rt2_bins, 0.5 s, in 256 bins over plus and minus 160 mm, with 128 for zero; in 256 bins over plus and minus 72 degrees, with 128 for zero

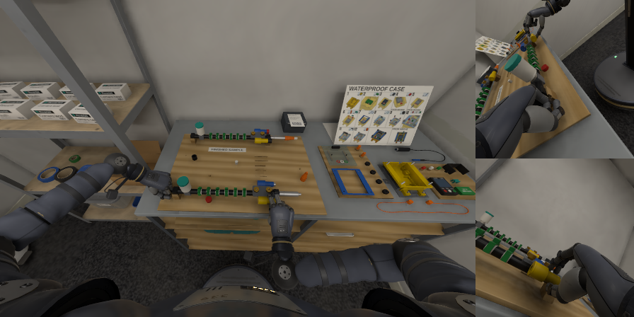R 390 -116 68, 83 2 -56, 56 -7 82, 22, tips 13 28 124, 25 64 126, 8 66 125, -10 43 56, -21 42 51. L 432 311 16, 0 -1 -100, -1 100 -1, 0, tips 35 -65 102, 21 -42 64, 5 -42 67, -10 -37 59, -22 -37 55. Base. Head 2 50. Camera 127 4 630, 64 2 -77, 3 -100 0

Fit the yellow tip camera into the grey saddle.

0 106 127 144 128 128 128 164 130 125 128 127 133 128 127 131 128 128 126 132 128 127 132 128 128 128 128 128 128 255 128 128 128 128 128 128 129 128 128 128 128 128 128 128 128 128 128 128 128 128
